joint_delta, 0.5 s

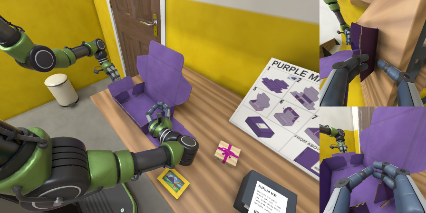R joints 14 5 63 77 -107 -31, 513 -82 911, 54 84 -1, 83 -54 12, 0, tips 0 -7 141, 12 9 143, -12 6 143. L joints 30 15 66 24 -94 -121, 493 274 859, 1 -93 -38, 0 38 -93, 20, tips 0 19 146, 12 -18 147, -12 -18 146. Torso joints 716. Base. Camera 247 -448 1371, 42 56 -71, 78 -63 -3

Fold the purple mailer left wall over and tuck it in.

R500511470495505476503t500496503i500502502m500504503 L499501498500500501501t500500500i500500500m500500500
